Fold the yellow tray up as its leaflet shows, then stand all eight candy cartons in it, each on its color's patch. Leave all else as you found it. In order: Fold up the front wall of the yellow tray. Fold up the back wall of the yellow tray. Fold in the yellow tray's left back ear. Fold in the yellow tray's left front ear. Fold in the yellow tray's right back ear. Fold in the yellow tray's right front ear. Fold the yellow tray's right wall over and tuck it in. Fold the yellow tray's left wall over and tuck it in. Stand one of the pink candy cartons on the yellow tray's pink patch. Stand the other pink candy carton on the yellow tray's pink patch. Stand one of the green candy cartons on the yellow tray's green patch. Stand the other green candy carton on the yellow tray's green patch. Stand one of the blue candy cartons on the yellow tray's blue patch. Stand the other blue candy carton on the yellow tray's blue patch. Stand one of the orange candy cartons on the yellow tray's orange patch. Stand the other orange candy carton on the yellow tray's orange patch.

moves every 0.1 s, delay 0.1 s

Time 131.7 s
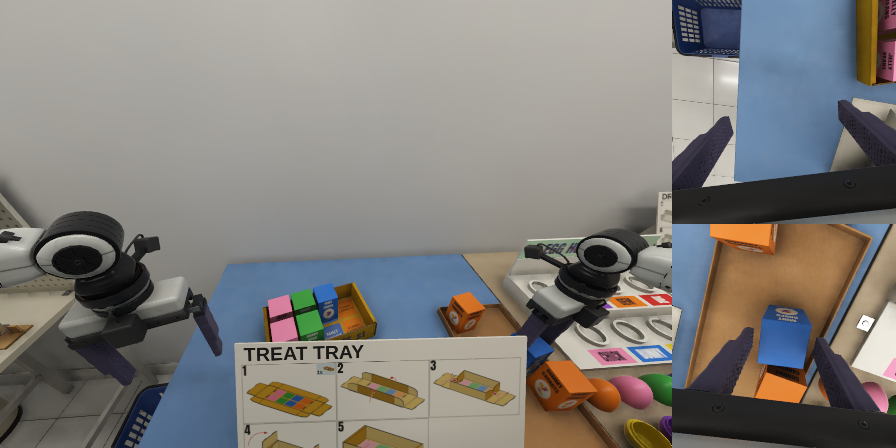C532 R607625317500600500596500527073e631544247 L427606302500600500595500533128e367531256

R500504500
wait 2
R500500500
R500499500500500500494
R500495500
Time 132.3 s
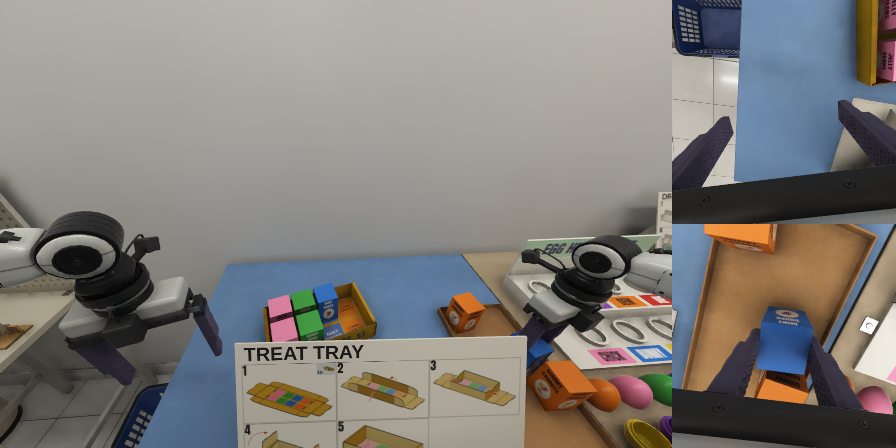C532 R607627317500600500596500527054e631545248 L427606302500600500595500533128e367531256

R499487500
R498471500
R496455501e501488500
R484448503e498486507
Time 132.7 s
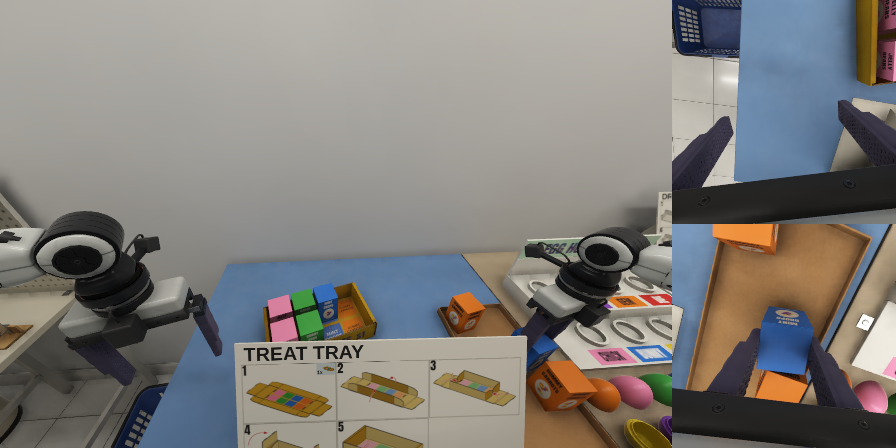C532 R606623317500600500596500527054e631544247 L427606302500600500595500533128e367531256

R472451504500498500500e494488514
R467466505499488499500e492491519
R466482506499479500500
R457493507500474500500
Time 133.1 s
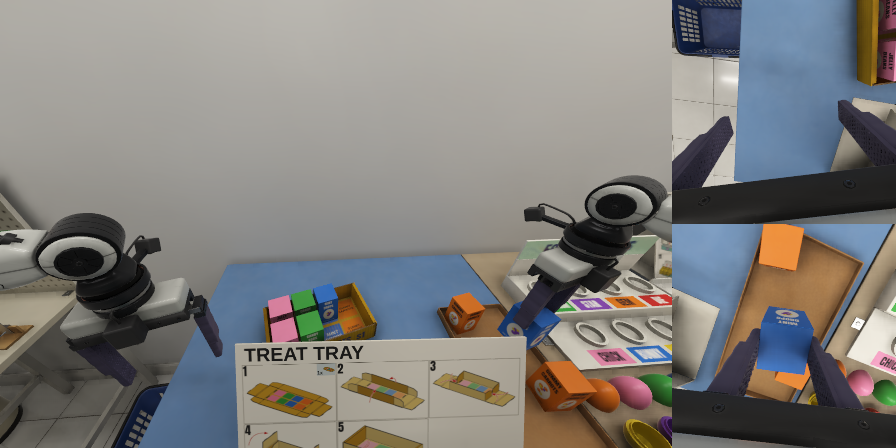C532 R598602319500600501595500530054e629539252 L427607302500600500595500533128e367532256

R446497508500472500500
R439499509500472500500
R436500510500473501500e472494538
R436501510500473501500
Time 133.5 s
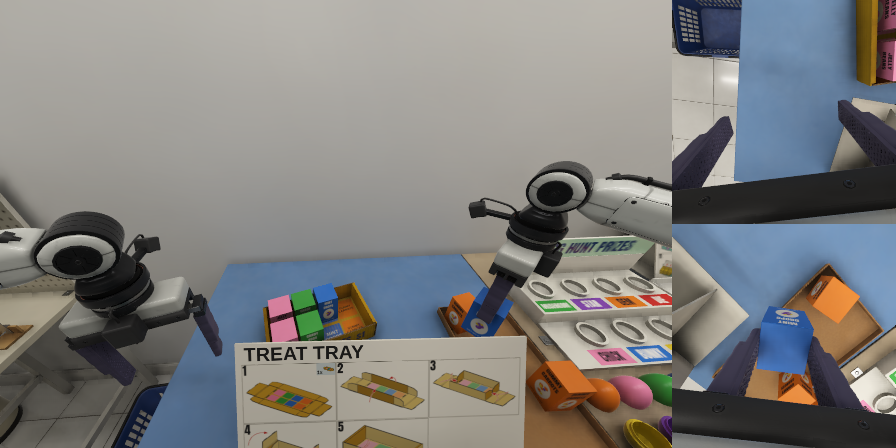C532 R574599323501600500572499569054e622538266 L427607302500600500595500533128e367531256

R436499510500473501500
R435499510500473501500
R436500510501473501500
R436500510501472501500e452498530
